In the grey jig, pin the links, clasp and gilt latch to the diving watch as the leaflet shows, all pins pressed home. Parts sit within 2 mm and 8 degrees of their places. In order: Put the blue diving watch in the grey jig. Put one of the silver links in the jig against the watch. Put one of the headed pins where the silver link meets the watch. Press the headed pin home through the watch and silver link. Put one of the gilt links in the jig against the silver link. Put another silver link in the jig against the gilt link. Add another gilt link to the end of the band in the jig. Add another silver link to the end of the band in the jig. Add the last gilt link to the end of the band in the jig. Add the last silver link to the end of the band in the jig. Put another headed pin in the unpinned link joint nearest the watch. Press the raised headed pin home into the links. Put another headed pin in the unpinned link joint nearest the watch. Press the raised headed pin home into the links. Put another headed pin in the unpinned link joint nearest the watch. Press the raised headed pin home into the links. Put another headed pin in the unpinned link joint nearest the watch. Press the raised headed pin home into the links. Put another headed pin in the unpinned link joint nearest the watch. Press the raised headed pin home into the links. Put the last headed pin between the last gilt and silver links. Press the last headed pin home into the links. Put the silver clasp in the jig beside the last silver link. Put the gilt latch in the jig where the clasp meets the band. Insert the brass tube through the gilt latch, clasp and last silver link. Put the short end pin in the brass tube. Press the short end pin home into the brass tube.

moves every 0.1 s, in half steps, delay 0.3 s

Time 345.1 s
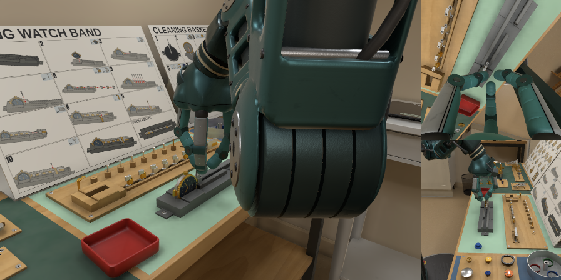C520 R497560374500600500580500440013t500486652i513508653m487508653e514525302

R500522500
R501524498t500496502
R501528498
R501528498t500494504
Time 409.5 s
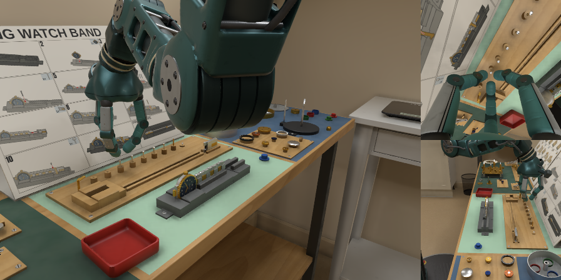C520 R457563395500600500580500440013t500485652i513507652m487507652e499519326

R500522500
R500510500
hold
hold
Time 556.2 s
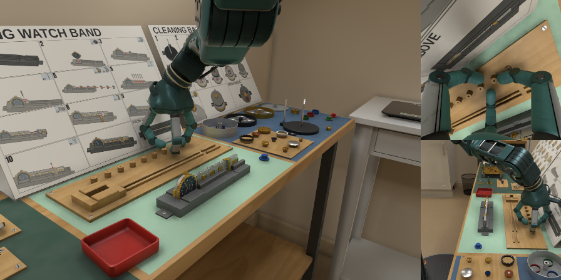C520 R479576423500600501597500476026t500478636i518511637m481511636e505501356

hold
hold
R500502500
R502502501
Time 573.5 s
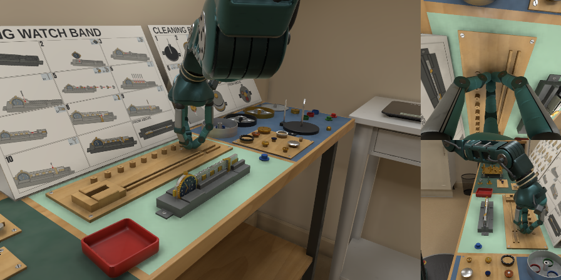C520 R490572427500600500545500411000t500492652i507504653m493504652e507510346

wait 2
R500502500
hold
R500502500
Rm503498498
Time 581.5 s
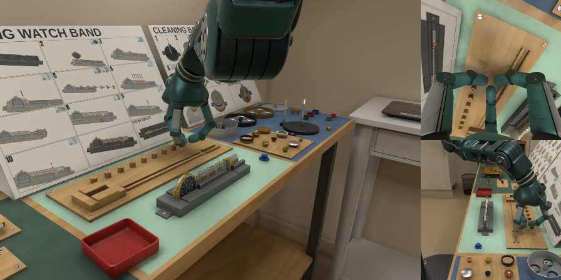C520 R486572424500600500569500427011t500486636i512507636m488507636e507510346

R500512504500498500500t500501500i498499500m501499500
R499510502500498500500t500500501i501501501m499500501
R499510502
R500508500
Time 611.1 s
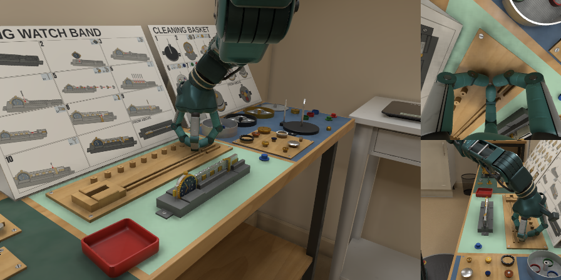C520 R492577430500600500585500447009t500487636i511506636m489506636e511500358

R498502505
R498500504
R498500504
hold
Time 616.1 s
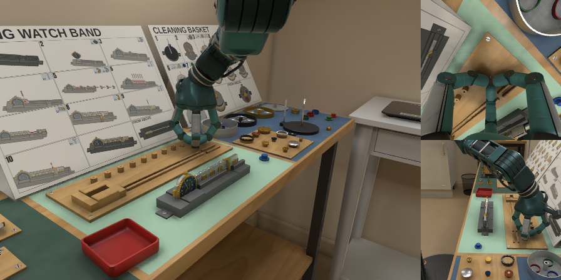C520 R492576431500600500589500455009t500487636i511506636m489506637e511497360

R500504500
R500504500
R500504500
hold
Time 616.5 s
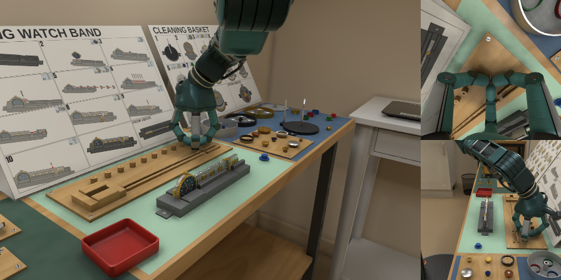C520 R492577431500600500589500455009t500487636i511506636m489506637e511497361

hold
Rt500503500i498499500m502499500
Rt500505500i496498500m504497500
hold
Rt500505500i496498500m504498500
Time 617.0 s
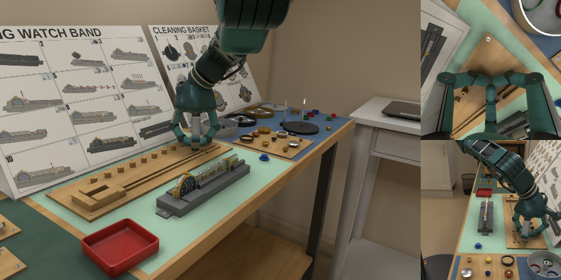C520 R492577431500600500589500455009t500487636i511506636m489506637e511496361

Rt500499500i499500500
Rt500501499i497498498m502499498
Rt500503497i496497496m504498496
hold
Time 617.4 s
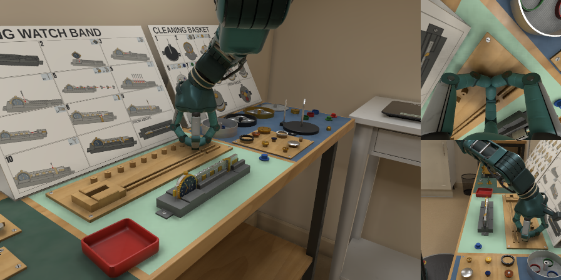C520 R492577431500600500589500455001t500491637i508505637m493504637e511496361

hold
hold
hold
hold
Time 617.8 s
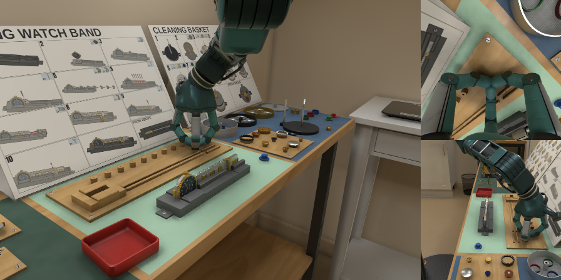C520 R492577431500600500589500455000t500491636i508505636m493504636e511496361

hold
R499496497
R499492497
R499488502t500503499i496498498m503498498
R499486502t500502499i497498498m502499499
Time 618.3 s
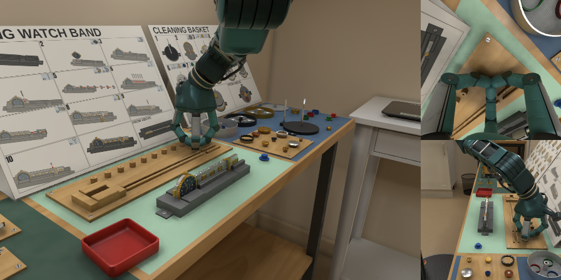C520 R492577431500600500589500455000t500491636i508505636m494504635e511497361

R500486500
R500490500t500502499i497498498
hold
hold
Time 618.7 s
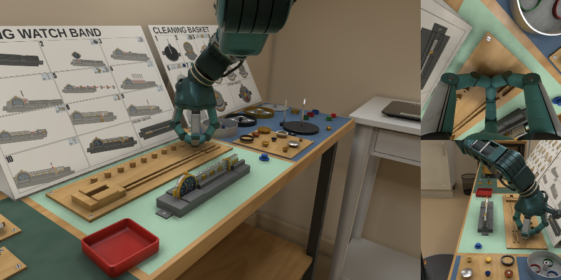C520 R491575431500600500589500455000t500491636i508505636m494504636e511498359

hold
R500496500504492502500
R501492498507484503500
R502492496509478504500
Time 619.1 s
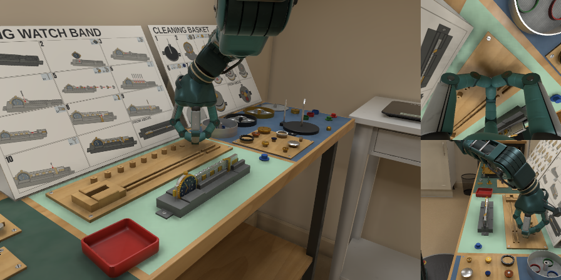C520 R491574431500600500589500455000t500491636i508505636m493504636e511498359

R501492498511476505500
R499494497514472504500
R499494497515470505500
R499494497517466505500
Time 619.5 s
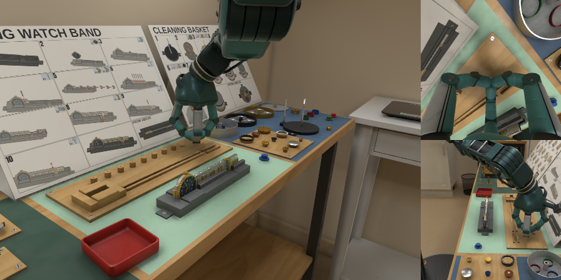C520 R491572431497600505594504467000t500491636i508505636m493504636e512500357

R499496497518464504500
R499494497519462502500
R497494497522462501500
R497496497522460499500
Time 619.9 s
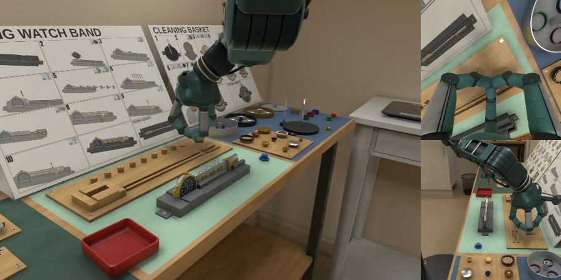C520 R491571431492599515599510487000t500491636i508505636m493504636e513503355

R497498497522458499500
R498496499523456497500
R498498499527454494500
R496498498527454492500
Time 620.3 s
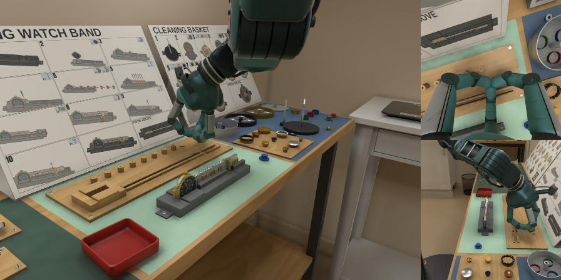C520 R490570430486595527598510517000t500491636i508505636m493504636e515505353

R496498498526454490500i496498497m503498498
R496496498525452487500t500503499i495497497
R495498498526452485500i496498497
R495498498525452483500i495497497
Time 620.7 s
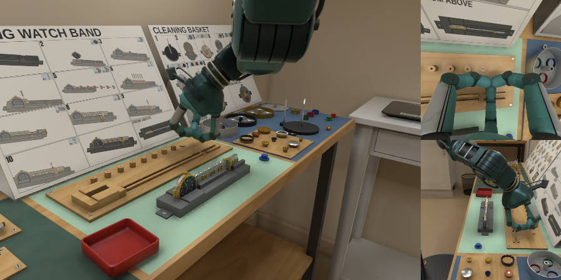C520 R490569430478590539587500549000t500491636i508505636m493504636e516505352

R494498499523452482500i496497497
R495498502522452479500t500503498i495497496
R496498500520450478500m504498497
R496498500519450476500
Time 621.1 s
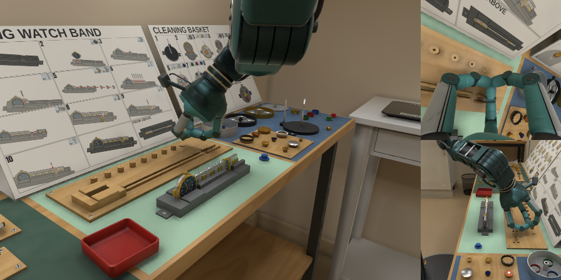C520 R489569430472584547564480574000t500492637i508505637m494504636e515506351

R496498500518452475500
R493500501518452475500
R493500501518450475500
R496500500518450475500
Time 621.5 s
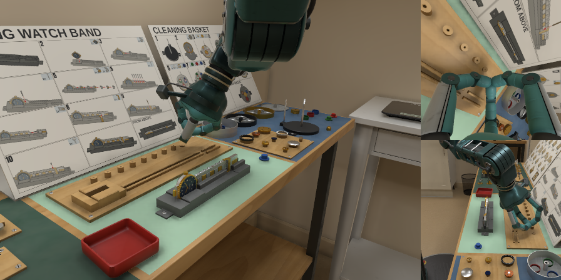C520 R488568430467581549529459587000t500492637i508505637m494504636e513505352

R493498501517450477500
R493500501517450477500
R495500502517450477500
R496500500516450479500
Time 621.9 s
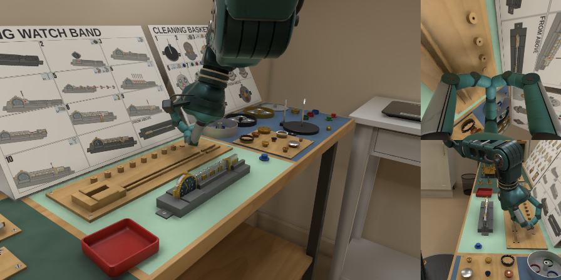C520 R486568431464581546483445582000t500492637i508505637m494504636e509504353

R496500500516450479500
R493502501516450479500
R493502501515450480500
R495502502516452483500
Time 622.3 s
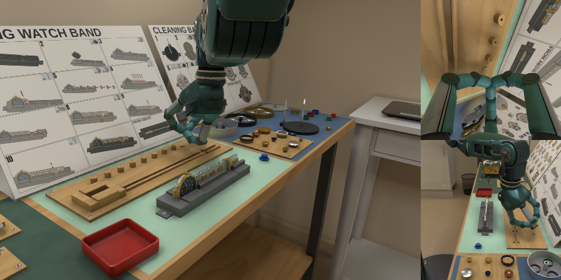C520 R485568431461581543450442565000t500492637i508505637m494504636e507505352

R496502500516452483500
R496504500515454485500
R495502502515454487500
R495504502515456487500m503498498
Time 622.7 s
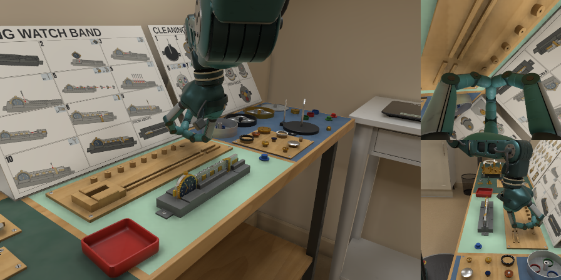C520 R484569431457583536421446530000t500492637i508505637m494504636e505506350

R497504503515458487500t500502499i497498497m502499499
R497504501514458489500
R497504501513458490500
R496504500512462492500
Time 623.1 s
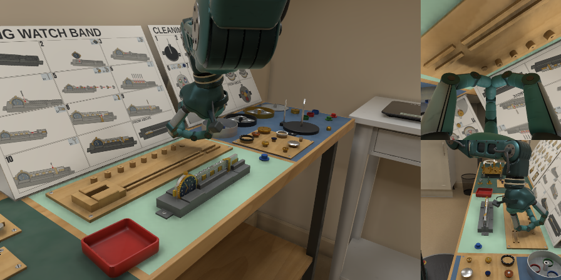C520 R483570431454584530412453496000t500492637i508505637m494504636e505508348

R496506500512464492500
R497506503511466494500
R499506502511466496500
R499504502511468496500
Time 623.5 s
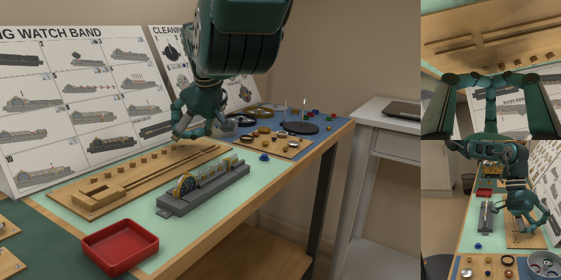C520 R482570431452585524415461465000t500492637i508505637m494504636e505509347

R497506501511472496500
R497506503510474498500
R497508501508476497500
R499508502507480499500
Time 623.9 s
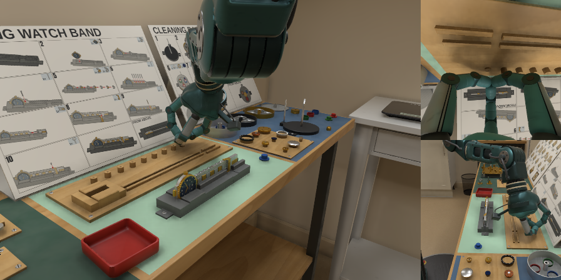C520 R481572432450585518425468443000t500492637i508505637m494504636e506509346

R499506502505484498500
R500504500503490499500
hold
hold
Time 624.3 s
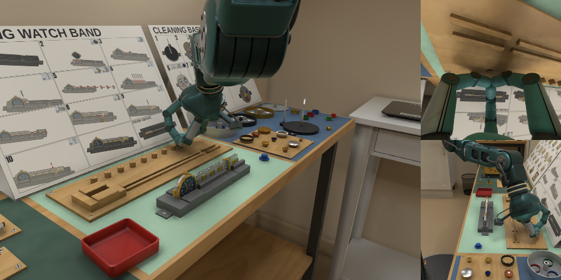C520 R481574432449585514435473429000t500492637i508505637m494504636e507509347

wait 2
R503502499
hold
R503504499
R503502499
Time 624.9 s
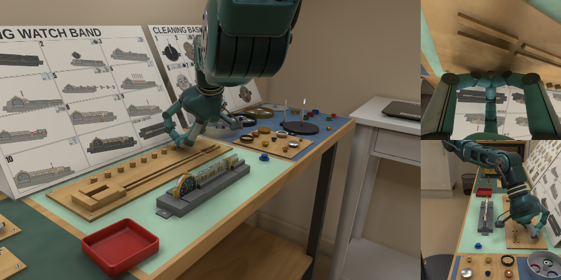C520 R481574432449585513437474427000t500492637i508505637m494504636e507509347

R503502499
hold
hold
hold
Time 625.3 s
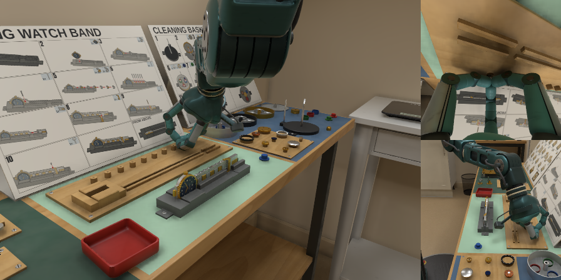C520 R481575432449585513437473427000t500492637i508505637m494504636e508509346

R502500501
hold
R502500501
hold
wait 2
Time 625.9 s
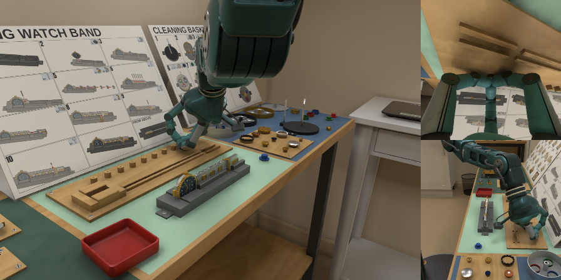C520 R482575432449585513437473427000t500492637i508505637m494504636e508509347

hold
R500502500
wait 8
R502502501
hold
R503500499
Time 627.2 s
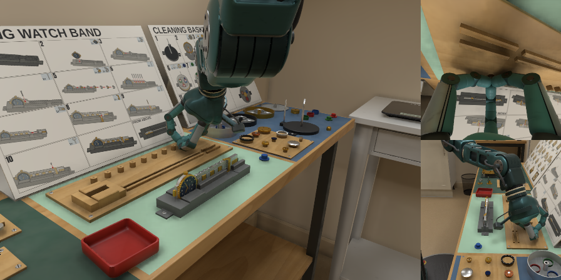C520 R482575432449585513437474427000t500492637i508505637m494504636e508509347

hold
hold
R502500501i497498498
hold
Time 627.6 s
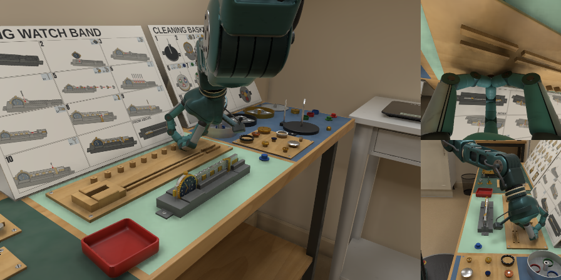C520 R482575432449585513437474427000t500492636i508505636m494504636e508509347

hold
R500500500
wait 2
R500498500
R500494500
R500488500
R500484500
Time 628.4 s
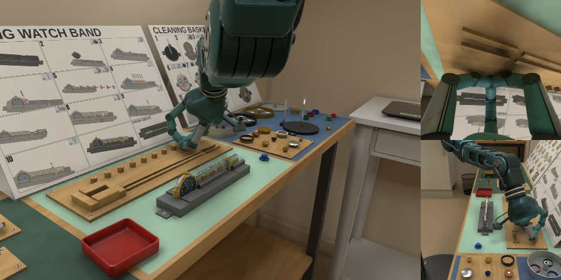C520 R482575432449585513437473427000t500492636i508505636m493504636e508509347

R498482499t500502498i496498498m503498498
R498480499t500503498
R500482500i496497497m504498497
R500484500i495497497
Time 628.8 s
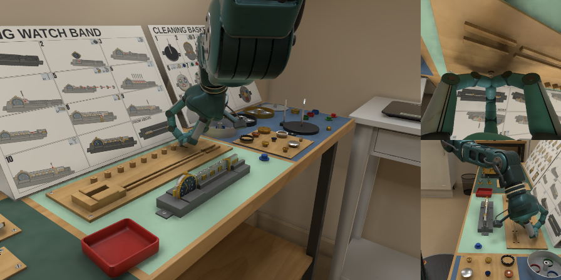C520 R483572432449585513437474427000t500492636i508505636m493504636e508510346

R500490500t500502499i497498498m502499498
hold
hold
R498500499500500496500
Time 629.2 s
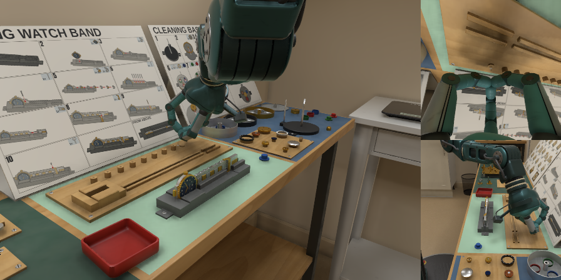C520 R482569432449585514437474427000t500492636i507504636m494504636e508510346

R496500500497500492500t500500499i499499499m501499499
R493500501497500488500t500497500i502501500m498501500
R492502503496500485500t500496500i504502500m496502500
R492506503497500483500t500496500
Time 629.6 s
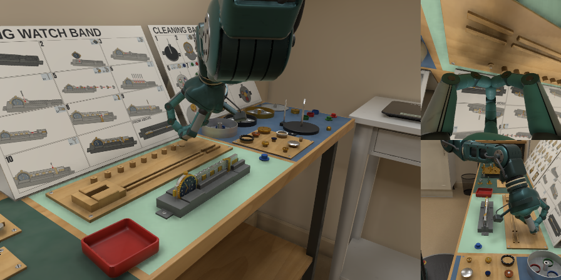C520 R482569432451586513436475427000t500492636i507504636m493504636e507510346

R493508501495500482500m497502501
R495510502495500481500
R495514502495500481500
R496518500497500483500
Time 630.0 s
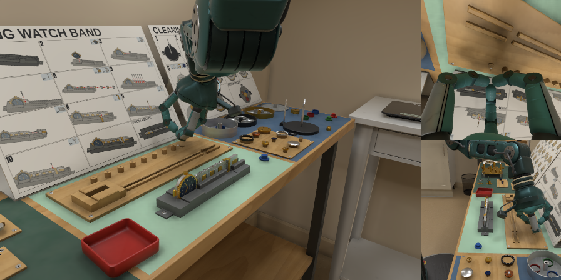C520 R481570432460591510434479428007t500488636i511506636m490506636e505508348

R496518500496500485500
R497514501
R498512499
R501508498
